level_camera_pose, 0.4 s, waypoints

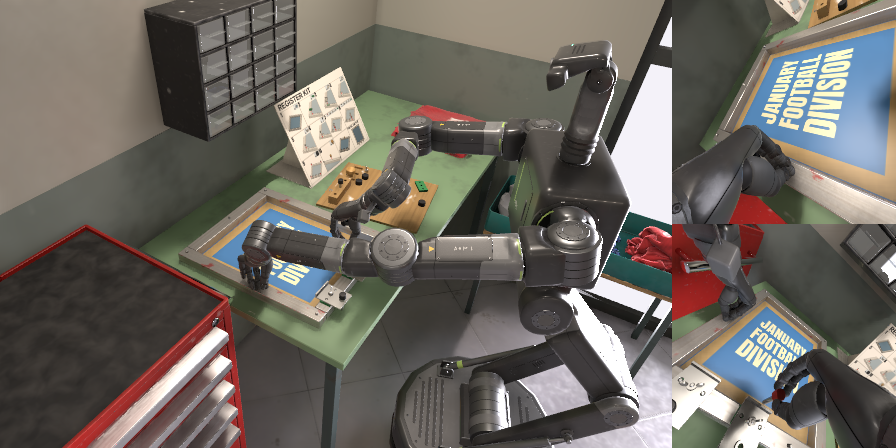R 63 853 1025, 0 100 0, -87 0 50, 9, tips 15 33 124, 24 58 126, 7 57 125, -10 43 56, -22 42 51. L -142 936 934, 4 99 -16, 33 -16 -93, 0, tips 13 -47 122, 21 -44 123, 5 -49 123, -12 -51 122, -28 -88 110. Base. Camera 975, 3 61 79, 100 -5 0
R516713506500600500413500550009t500500500i500500500m500500500r500500500l500500500 L465734483504599484533484407000t500500500i500500500m500500500r500500500l500500500 B500500500

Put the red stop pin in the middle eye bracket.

R524714502500600501413499550000t501511497i498493498m500497499r500500501l500500501 L465739482506598484533483407001t508464476i498517490m500510495l500501501
